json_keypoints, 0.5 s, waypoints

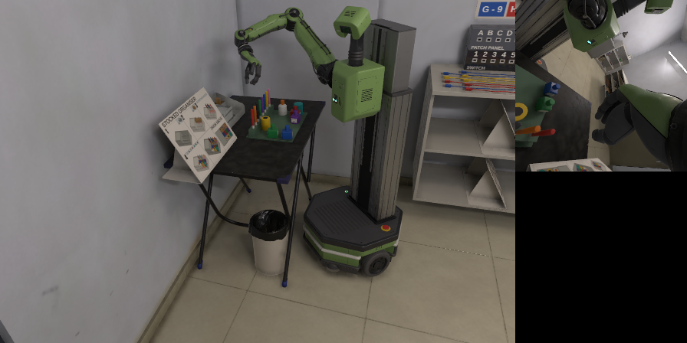R 435 -283 987, 41 30 -86, -44 89 10, 20, tips 15 29 125, 23 64 126, 6 64 125, -10 41 66. Base. Camera 1054 1443 1628, -29 -80 -53, -93 37 -6
{"arm": {"points": [385.1, -319.1, 1090.4, 443.5, -300.8, 985.2, 425.9, -265.4, 989.1], "thumb": [15.2, 29.4, 124.7], "index": [23.5, 64.1, 125.5], "middle": [5.9, 64.1, 125.4], "ring": [-9.7, 40.6, 65.8]}, "base": [0.0, 0.0, 0.000]}

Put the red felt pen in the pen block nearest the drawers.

{"arm": {"points": [384.6, -319.1, 974.7, 443.3, -301.0, 869.7, 425.6, -265.5, 873.5], "thumb": [15.3, 29.3, 124.2], "index": [23.5, 65.0, 125.5], "middle": [5.8, 64.5, 125.7], "ring": [-9.8, 40.8, 65.0]}}
